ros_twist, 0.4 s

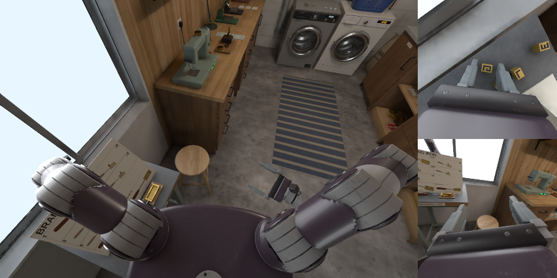R 301 -176 238, 54 84 -7, 79 -48 38, 94. L 340 671 42, 36 23 -90, 51 -86 -1, 43. Base. Camera 14 6 884, 58 3 -81, 6 -100 0

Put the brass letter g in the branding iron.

right_twist: {linear: {x: 0.000, y: 0.000, z: 0.000}, angular: {x: 0.00, y: 0.00, z: 0.00}}
right_gripper: {position: 0.094}
left_twist: {linear: {x: 0.000, y: -0.001, z: -0.015}, angular: {x: 0.00, y: 0.00, z: 0.00}}
left_gripper: {position: 0.043}
cmd_vel: {linear: {x: 0.000, y: 0.000}, angular: {z: 0.000}}
